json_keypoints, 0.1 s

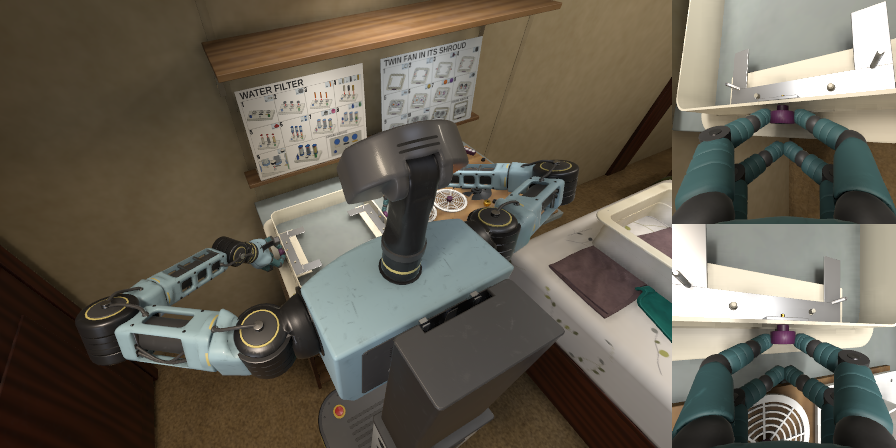R 471 -279 45, 37 36 -86, 92 -4 38, 18, tips 18 -18 131, 19 17 130, -19 6 127, -19 -6 127. L 487 142 43, 35 -52 -78, -90 3 -43, 19, tips 19 16 130, 19 -19 132, -19 -6 127, -19 6 127. Base. Camera -188 204 828, 64 -27 -72, -44 -90 -6
{"right": {"points": [426.7, -322.6, 147.7, 452.9, -278.8, 37.4, 488.4, -280.2, 52.0], "thumb": [18.2, -18.1, 130.6], "index": [18.6, 16.5, 129.8], "middle": [-18.6, 6.0, 126.6], "ring": [-18.6, -5.7, 126.7]}, "left": {"points": [444.8, 205.4, 136.2, 469.4, 143.1, 34.9, 504.3, 141.9, 51.4], "thumb": [19.4, 15.8, 129.8], "index": [18.6, -19.0, 131.6], "middle": [-18.6, -5.9, 127.1], "ring": [-18.6, 5.7, 127.2]}, "base": [0.0, 0.0, 0.000]}

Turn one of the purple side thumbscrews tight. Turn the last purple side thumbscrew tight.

{"right": {"points": [472.8, -323.7, 158.7, 457.9, -278.4, 47.9, 481.8, -279.3, 46.9], "thumb": [18.2, -3.7, 125.5], "index": [18.6, -2.5, 122.8], "middle": [-18.6, -3.6, 122.8], "ring": [-18.6, 4.0, 123.0]}, "left": {"points": [432.5, 206.6, 127.5, 477.9, 141.6, 36.6, 497.6, 141.0, 50.1], "thumb": [18.4, 5.8, 125.8], "index": [18.6, 1.9, 122.6], "middle": [-18.6, 2.3, 122.6], "ring": [-18.6, -1.3, 123.2]}, "base": [0.1, 0.1, 0.000]}
